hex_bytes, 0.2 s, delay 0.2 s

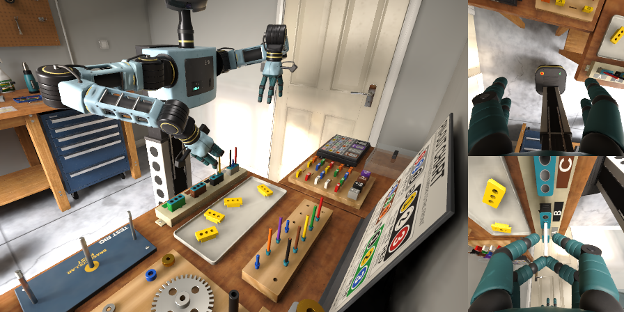R -61 361 680, 39 78 48, -77 0 63, 18, tips 19 -17 131, 19 17 131, -19 5 124, -19 -5 124. L 152 221 963, 0 100 0, -48 0 -88, 112, tips 19 66 131, 19 -66 131, -19 -66 131, -19 66 131. Base. Camera 482, 1 46 89, 100 -2 0

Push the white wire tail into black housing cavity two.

81D802833800800800D6B8008008008008008008008008008008008007FC7FA7FE800800800000800800800800800800800800800800800800800800800
